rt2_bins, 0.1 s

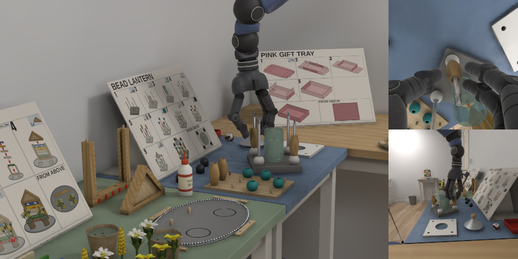R 572 -661 101, -9 4 -99, -92 -37 7, 32, tips 0 -28 176, 15 27 178, -15 26 178. Base. Camera 729 1198 538, 1 -97 -23, -100 -1 -2

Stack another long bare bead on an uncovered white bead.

0 128 128 144 126 123 128 201 128 128 128 128 128 128 128 128 128 128 128 128
